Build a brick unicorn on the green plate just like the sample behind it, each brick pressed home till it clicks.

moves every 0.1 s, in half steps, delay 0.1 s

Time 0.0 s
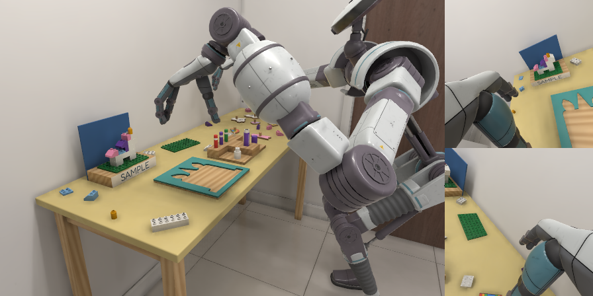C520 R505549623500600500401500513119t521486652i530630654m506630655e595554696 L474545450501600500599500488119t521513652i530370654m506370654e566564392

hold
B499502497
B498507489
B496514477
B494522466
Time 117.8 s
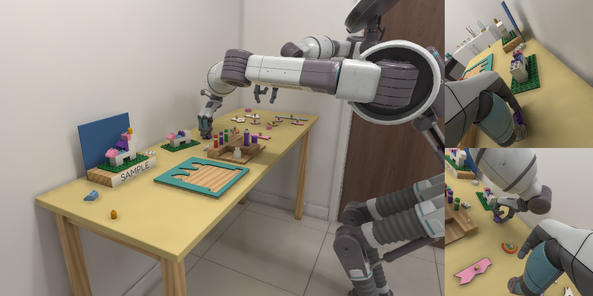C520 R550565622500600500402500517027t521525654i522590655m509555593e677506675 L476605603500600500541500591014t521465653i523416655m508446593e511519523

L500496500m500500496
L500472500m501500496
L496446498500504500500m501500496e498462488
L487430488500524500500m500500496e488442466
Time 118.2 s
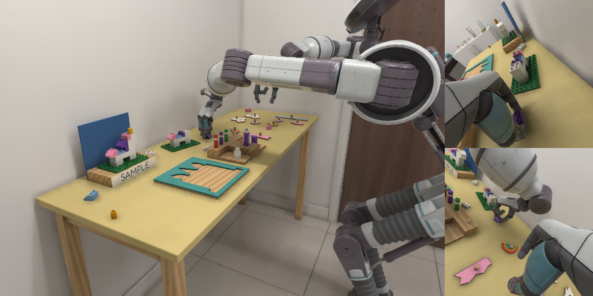C520 R550565622500600500402500517027t521525654i522590655m509555593e678506675 L476603603500600500541500591011t521464653i523418654m509446588e511518523

L477432477500548500500e477434441
L470438470500562500500t502487497m500500496e472434422
L468444468500566500500e473436412
L468456468500568500500m500499497e474448408
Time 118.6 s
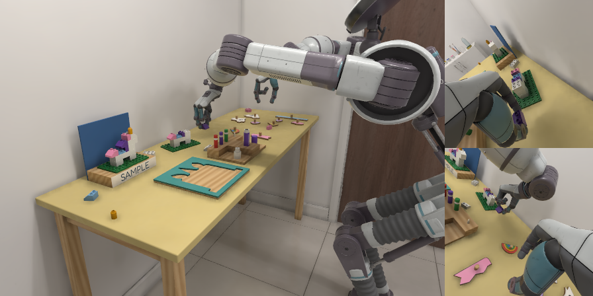C520 R550565622500600500402500517027t521525654i522590655m509555593e678506675 L472590600500600500564500577011t521464653i523417654m509446583e507505513

L466462469500568500500e476456404
R500502500 L466476467500568498500e476472402
L466484467500568498500m500499498e479478396
L466492467502568498500e481486397
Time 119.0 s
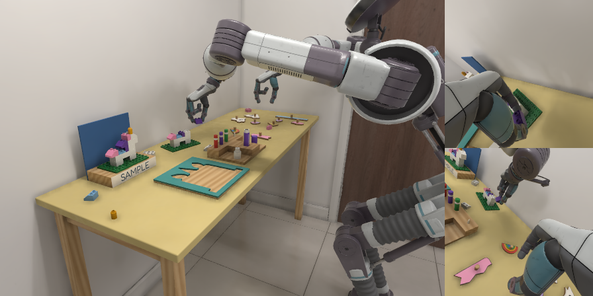C520 R550565622500600500402500517027t521525654i522590655m509555593e678506675 L466582594500600499592501539012t521464653i523418654m509445580e503496494

L468498468502568500500e483496397
L468502468502568500500e485506397
L466504467502568498500e487516397
L466510469502568498500e490522406
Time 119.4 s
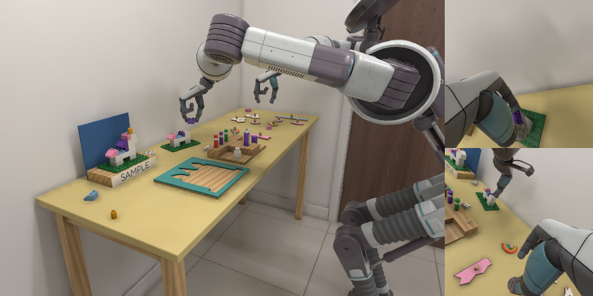C520 R550565622500600500402500517027t521525654i522590655m509555593e678506675 L459581587499600499600501493012t521464653i523418654m509445579e500495475

L464508469502568498500e493524410
L468510470502568498500e496524423
L467510472502562498500
L475518479502548498500
